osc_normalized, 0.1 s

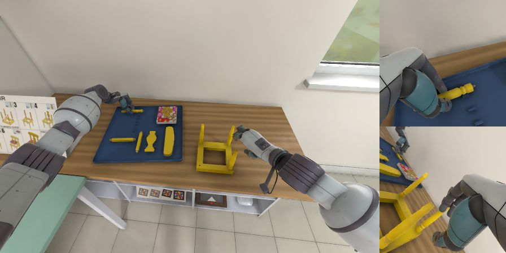R 613 -170 155, 57 7 -82, 64 59 49, 46, tips 22 25 153, 30 91 154, 5 91 154. L 929 465 26, 5 -34 -94, -99 -13 0, 4, tips 22 -38 154, 24 -72 155, 9 -55 83. Base. Head 6 46. Camera 185 8 684, 69 7 -72, 10 -99 0

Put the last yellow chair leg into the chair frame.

[0.000, 0.000, 0.000, 0.000, 0.000, 0.000, 0.23, 0.000, 0.000, 0.000, 0.000, 0.000, 0.000, 0.000, 0.000, 0.000, 0.001, -0.001, 0.057, 0.000, 0.000, 0.000, 1.00, 0.000, 0.000, 0.000, 0.000, 0.000, 0.000, 0.000, 0.000, -0.011, 0.000, 0.000, 0.000, 0.000, 0.000]
